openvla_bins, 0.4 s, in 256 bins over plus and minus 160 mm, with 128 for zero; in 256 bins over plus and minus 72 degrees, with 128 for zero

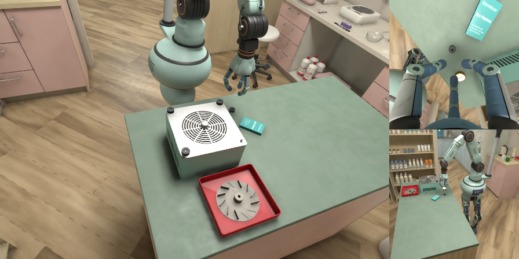R 170 -165 940, -8 68 73, -57 57 -59, 35, tips 0 -26 147, 22 12 146, -22 13 146. Base. Camera 1560, 7 -67 -74

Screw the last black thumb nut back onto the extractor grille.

129 155 164 134 74 69 64 128 128 128 128 128 128 128 128 128 128 128 128
